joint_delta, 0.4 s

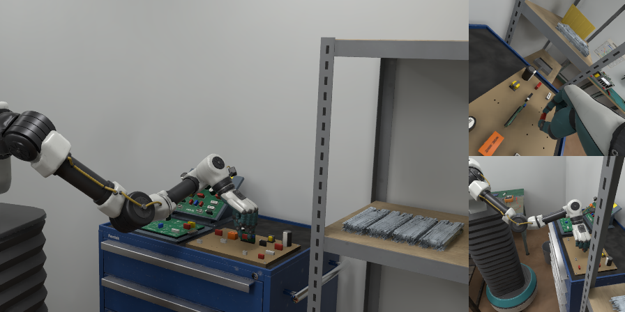R joints 33 34 67 -11 -97 78, 456 -606 47, -1 -4 -100, -14 -99 4, 5, tips 16 31 125, 15 60 126, 7 44 66, -10 41 59, -21 40 53. Torso joints 452. Base. Camera -1174 -1110 590, 93 31 -18, 32 -95 3

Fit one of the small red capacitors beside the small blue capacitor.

R437456674508484379495t500509498i501491497m500500500r500502499l500501499 B500500500
